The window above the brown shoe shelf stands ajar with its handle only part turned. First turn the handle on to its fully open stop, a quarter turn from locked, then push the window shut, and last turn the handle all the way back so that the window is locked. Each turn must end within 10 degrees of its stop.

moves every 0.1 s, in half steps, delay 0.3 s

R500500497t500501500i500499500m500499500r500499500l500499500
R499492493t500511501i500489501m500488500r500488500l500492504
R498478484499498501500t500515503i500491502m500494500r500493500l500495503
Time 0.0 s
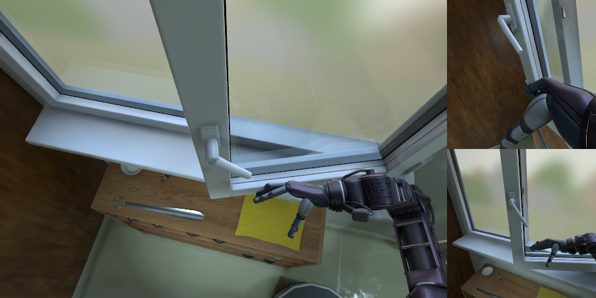C565 R522653280432547444430482569081t513490603i518589604m503590605r489590602l476588586e613688295

R498452473497496503500t500506501i500494500m500496500l500499501
R501426462496496504500t500504500i500498500m500499500r500497500l500498501
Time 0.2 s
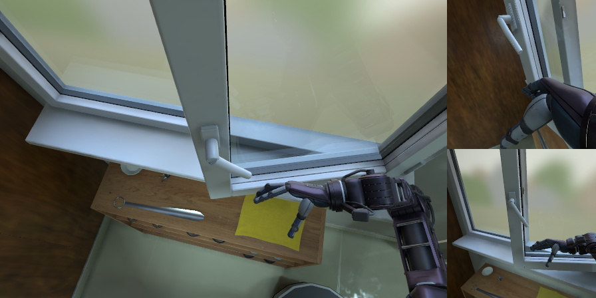C565 R522653280432547444430482569080t513493604i518585605m503586605r489586602l476585587e613688295

R500410460494506506500t501521499i500489501m500493500l501496502
R500402466492520509500t500500499i500499500m500496500l500497501
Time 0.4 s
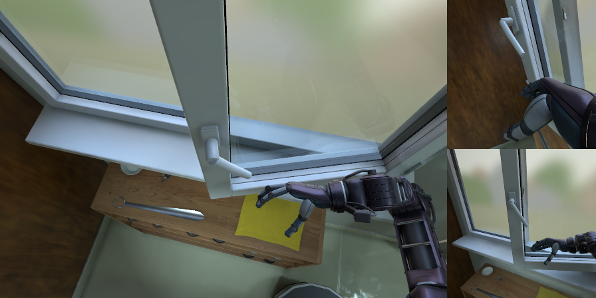C565 R522648278432546442429482568067t513501606i518579606m503582605r489582602l476583588e612685296

R500414477492530509500t501512499i500492500m500495500l500498501
R500434492493536507500t500489499i500505499m500501500
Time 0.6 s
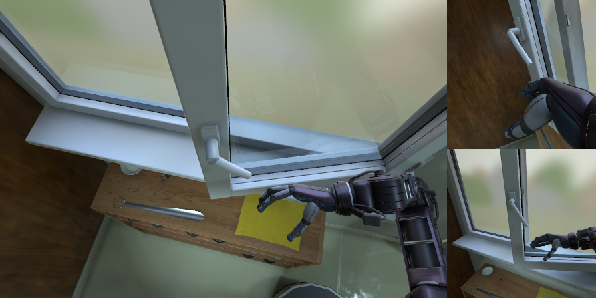C565 R523639274431544442430482570059t513506605i518576606m503580605r490579602l476581589e611676299

R500452503494538506500i500504499m500501500
R499464510496540504500
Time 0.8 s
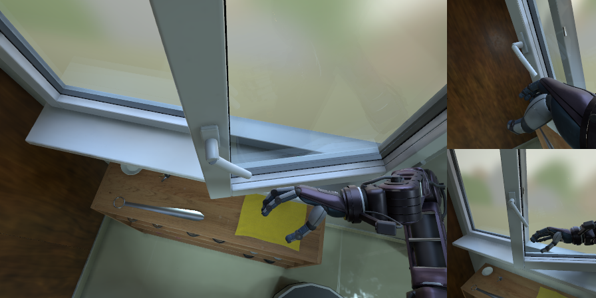C565 R522630272424540449439482577053t513509605i518574606m503577605r490579602l477578590e611666300

R497474514496542504500
R496480516496540504500
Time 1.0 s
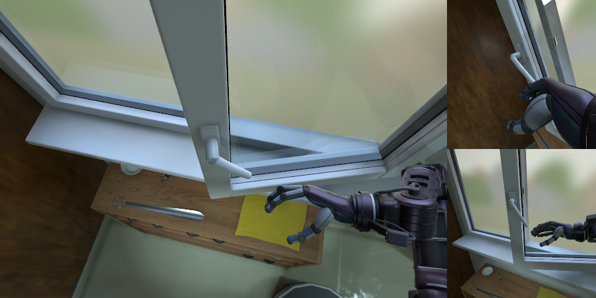C565 R522625273417538458450483585059t513505605i518576606m503577605r490579602l477579590e611659300

R495484514497536503500e503440489
R496490513496534501500e515430481
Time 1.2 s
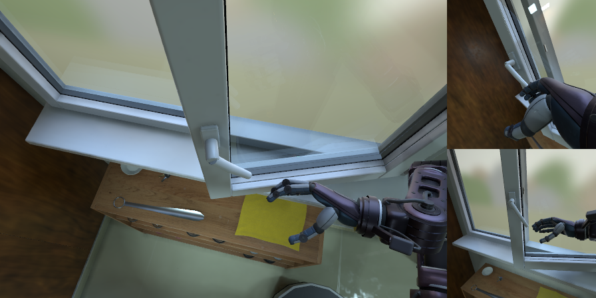C565 R522622275411536471463484591063t513502604i518577605m503578605r490579602l477579590e611652299

R497492514497532503500e525424474
R497494517499534501500e529414464
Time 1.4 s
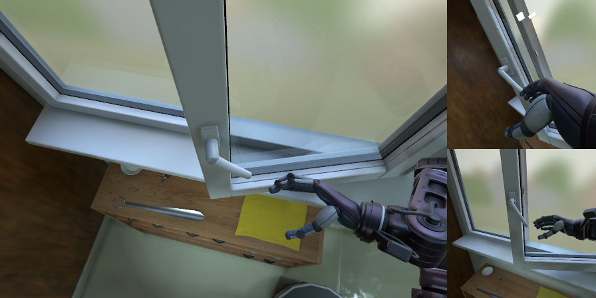C565 R521620277408534482475485596064t513501604i518578605m503578605r490579602l477579590e611646298

R499494518499534501500e524410456
R497494514499530501500e514426460
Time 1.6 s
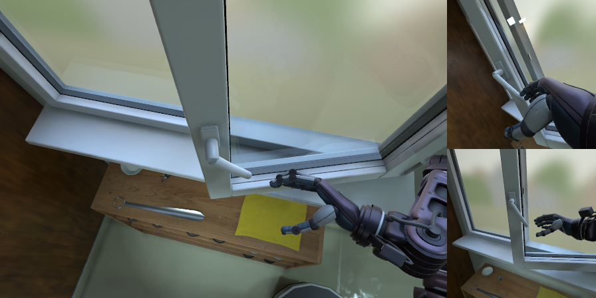C565 R521619279406533492487486598064t513501604i518578605m503578605r490579602l477579590e613638296

R499496510499520501500e507450470
R497500506500510500500e503476486
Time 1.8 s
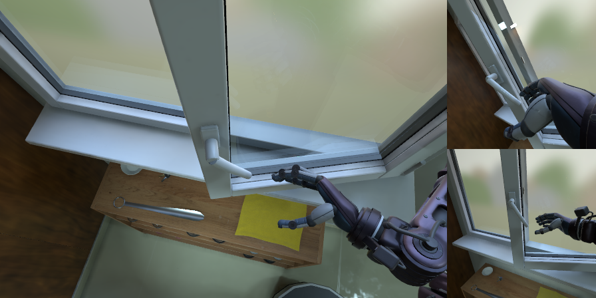C565 R521619282406533503499486599064t513501604i518578605m503578605r490579602l477579590e616628291

R499500501
hold
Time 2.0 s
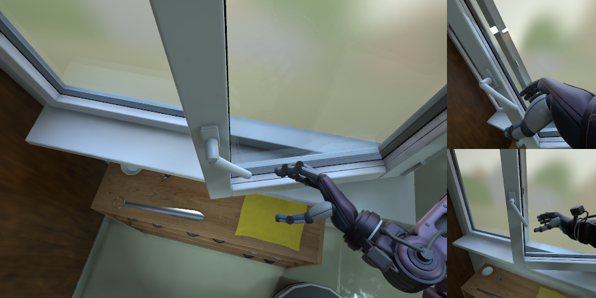C565 R521618283406532511507487599064t513501604i518578605m503578605r490579602l477579590e617622288

R499500496500500500500
hold
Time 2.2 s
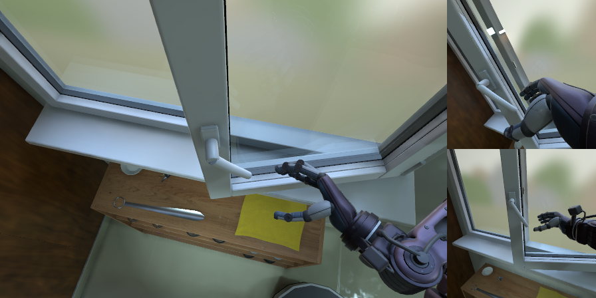C565 R521618284406532512508487599064t513501604i518578605m503578605r490579602l477579590e617621287

hold
hold
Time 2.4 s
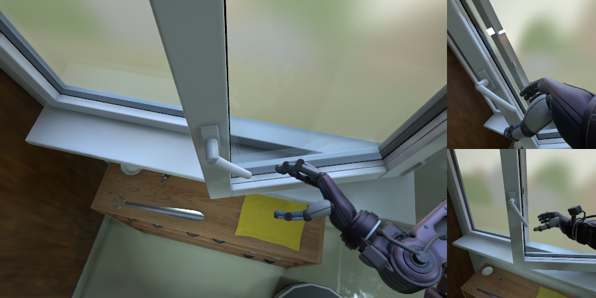C565 R521618284406532512508487599064t513501604i518578605m503578605r490579602l477579590e617621287

hold
R496500496
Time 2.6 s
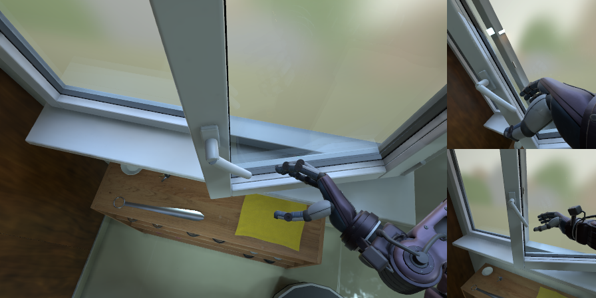C565 R521618284406532512508487599064t513501604i518578605m503578605r490579602l477579590e617621287

R496500493
hold
hold
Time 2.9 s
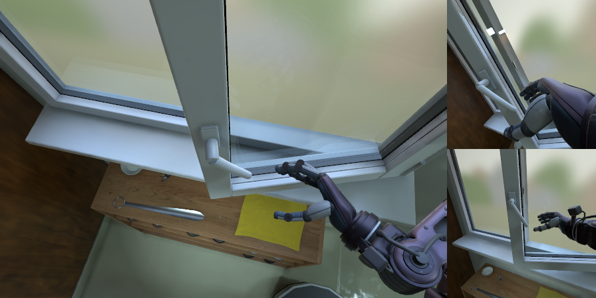C565 R521618284406532512508487599064t513501604i518578605m503578605r490579602l477579590e617621287

hold
hold
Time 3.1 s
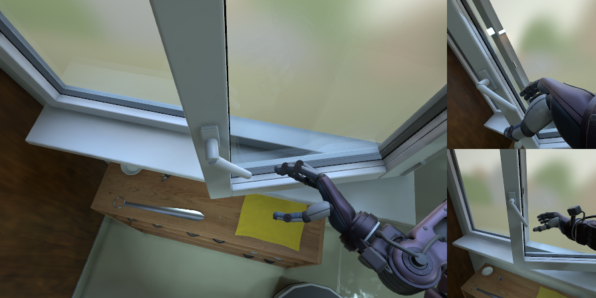C565 R521618283406532512508487599064t513501604i518578605m503578605r490579602l477579590e616620287

R492492509t500506500i500494500m500495500r500496500l500495501e504496496
R485486519499500499500e503494494
R475484526497498497500t500506500i500494500m500495500r500496500l500495501
